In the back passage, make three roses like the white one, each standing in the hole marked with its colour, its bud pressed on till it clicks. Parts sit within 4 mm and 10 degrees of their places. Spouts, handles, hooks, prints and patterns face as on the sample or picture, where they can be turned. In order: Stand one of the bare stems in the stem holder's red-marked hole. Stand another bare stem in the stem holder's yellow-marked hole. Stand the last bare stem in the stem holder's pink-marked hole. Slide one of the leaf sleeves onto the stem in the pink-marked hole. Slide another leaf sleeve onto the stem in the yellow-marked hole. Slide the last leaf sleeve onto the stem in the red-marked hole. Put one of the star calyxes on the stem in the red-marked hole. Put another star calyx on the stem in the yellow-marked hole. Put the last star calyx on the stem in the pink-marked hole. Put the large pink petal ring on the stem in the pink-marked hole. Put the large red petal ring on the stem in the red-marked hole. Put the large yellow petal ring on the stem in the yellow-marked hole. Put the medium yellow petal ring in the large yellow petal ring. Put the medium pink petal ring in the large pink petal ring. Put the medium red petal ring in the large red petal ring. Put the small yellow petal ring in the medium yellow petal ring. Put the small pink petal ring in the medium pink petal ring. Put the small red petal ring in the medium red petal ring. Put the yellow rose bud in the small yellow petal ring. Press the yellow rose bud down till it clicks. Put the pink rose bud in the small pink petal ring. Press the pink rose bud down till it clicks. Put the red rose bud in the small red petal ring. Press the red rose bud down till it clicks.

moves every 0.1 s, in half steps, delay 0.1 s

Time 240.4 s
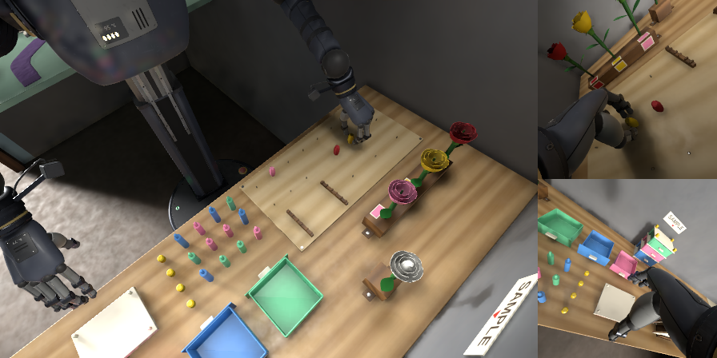C559 R396632285500600500554500416096t515488623i521606624m504606625r487607622l472604602e304567318 L546677393500600500434500575027t515473624i524431625m507432625r490460566l479461560e500609483

Li500504500
Lt500496500i500505500m500506500
Lt500495500i500506500m500506500
Lt500495500m500506500
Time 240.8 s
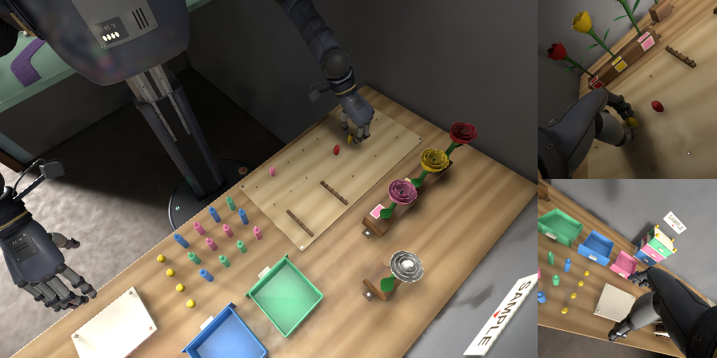C559 R396632285500600500554500416096t515488623i521606624m504606625r487607622l472604602e304567318 L546677393500600500434500575018t515470624i524436625m507438626r490460566l479461560e500609483

Li500505500m500506500
Li500506500m500506500
Lt500500499i500506500m500501499
hold
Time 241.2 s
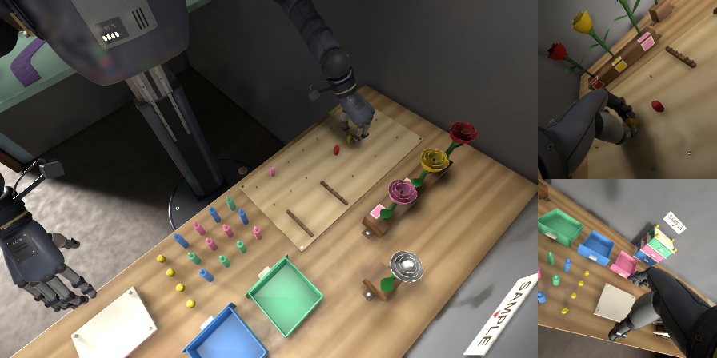C559 R396632285500600500554500416096t515488623i521606624m504606625r487607622l472604602e304567318 L547676393500600500434500575012t515469625i524442626m507442627r490460566l479461560e500609483

Lt500492498i499501499m499504498r500500499l500500499
Lt501487497i499502498m499506498r500500497l500500497
Ll501500497
L500498500t501490498i499504498r500500497
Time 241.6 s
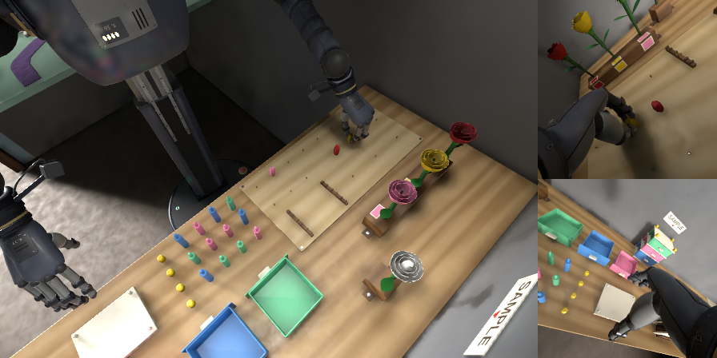C559 R396632285500600500554500416096t515488623i521606624m504606625r487607622l472604602e304567318 L546677393500600500434500575010t515467624i524442626m506442626r490460564l478461558e500609483

L500484500m500506498r500500497l501499497
L500466500i499505499
L505442496r500500497
L510422489r500500497l500500498
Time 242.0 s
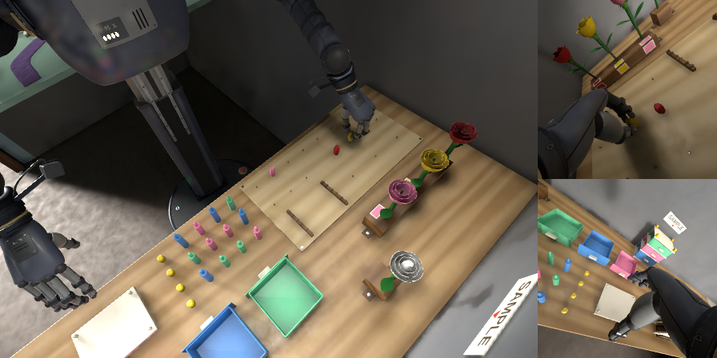C559 R396632285500600500554500416096t515488623i521606624m504606625r487607622l472604602e304567318 L547670393500600500434500575009t515467625i524442626m506443626r490460561l479460555e502606485

L521414473500504500500
L534414458500506500500t500491497r500499498l500500498
L546420446500508500500
L552426439500508500500
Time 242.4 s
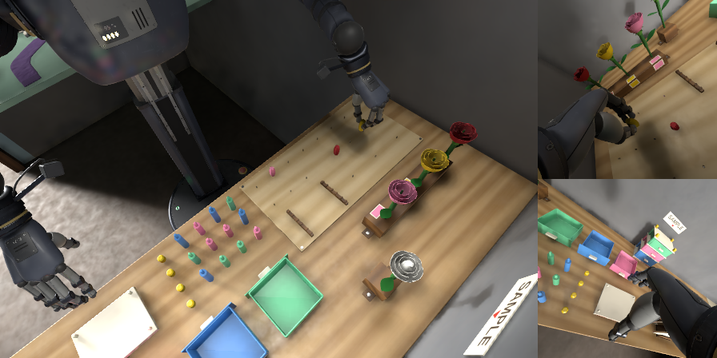C559 R396631285500600500554500416096t515488623i521606624m504606625r487607622l472604602e304567318 L552653387500600500436500577009t515467625i524442626m506443626r490460558l479460553e510601483

L553428438500508500500r500499499l500499499
L552430439500510500500
L551430437498510501500
L551430437498508501500r499499499l500499499
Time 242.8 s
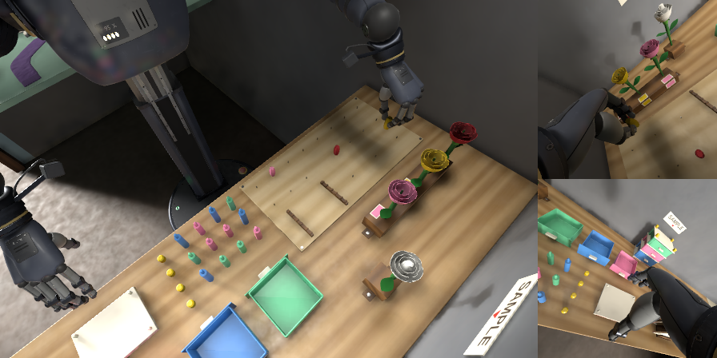C559 R396632285500600500554500416096t515488623i521606624m504606625r487607622l472604602e304567318 L564638374500600500442500582009t515467625i524442626m506443626r490459557l478459552e523595471

L550440440499506498500
L547452444499506498500
L539470451
L532484459
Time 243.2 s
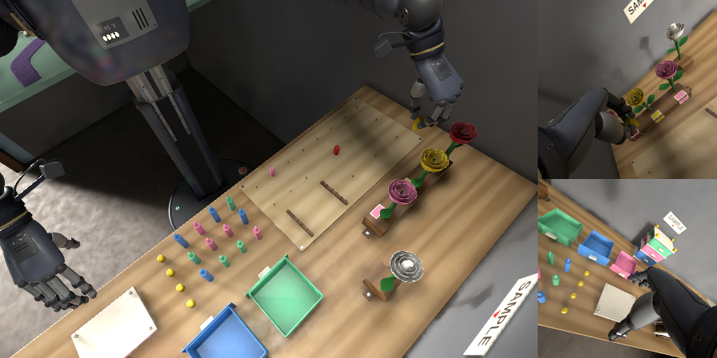C559 R396632285500600500554500416096t515488623i521606624m504606625r487607622l472604602e304567318 L575626360500600500446500584009t515467625i524442626m506443626r490458557l478458551e531595452

L524494470
L517498479
L511500486
L508500490
